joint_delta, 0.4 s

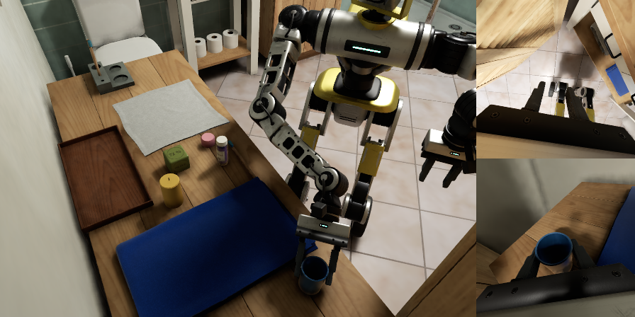R joints 63 1 -68 60 6 -56 -118, 686 29 60, 86 8 -50, 10 -100 0, 56. L joints 102 56 -90 112 -79 97 -123, 400 230 157, 0 0 -100, 0 -100 0, 40. Torso joints 294. Base. Camera 1062 15 794, -63 -27 -73, -38 92 -1

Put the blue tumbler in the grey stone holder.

R543509521543546444464490 B500500500
